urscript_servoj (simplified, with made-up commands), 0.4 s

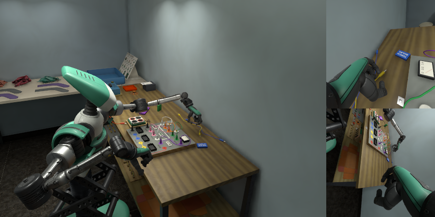R joints 114 95 -74 123 122 -71 -64, 437 -291 1006, 43 -3 -90, 8 100 0, 13, tips 18 28 106, 17 67 108, 7 44 74, -10 40 66, -22 39 60. L joints 81 49 -39 51 88 -77 -19, 669 400 874, -10 -31 -95, -96 29 1, 12, tips 17 -28 106, 17 -67 108, 7 -43 74, -10 -41 66, -21 -39 59. Torso joints 150. Base. Camera 593 -1097 1667, -9 91 -41, 100 10 0
right: servoj([1.9845, 1.6661, -1.2976, 2.1415, 2.1296, -1.2440, -1.1115])
right: rq_move(221)
right: set_thumb([0.018, 0.028, 0.106])
right: set_index([0.017, 0.067, 0.108])
right: set_middle([0.007, 0.044, 0.074])
right: set_ring([-0.010, 0.040, 0.066])
right: set_little([-0.022, 0.039, 0.060])
left: servoj([1.4075, 0.8562, -0.6847, 0.8902, 1.5285, -1.3378, -0.3402])
left: rq_move(223)
left: set_thumb([0.017, -0.028, 0.106])
left: set_index([0.017, -0.067, 0.108])
left: set_middle([0.007, -0.043, 0.074])
left: set_ring([-0.010, -0.041, 0.066])
left: set_little([-0.021, -0.039, 0.059])
set_torso([0.150])
set_base([0.000, 0.000, 0.0000])

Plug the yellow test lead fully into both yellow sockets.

right: set_thumb([0.017, 0.027, 0.106])
right: set_index([0.017, 0.067, 0.107])
right: set_little([-0.021, 0.039, 0.060])
left: servoj([1.3387, 0.8389, -0.6636, 0.9023, 1.4829, -1.1665, -0.0567])
left: set_thumb([0.017, -0.027, 0.106])
left: set_index([0.017, -0.066, 0.108])
set_base([0.000, 0.000, -0.0001])
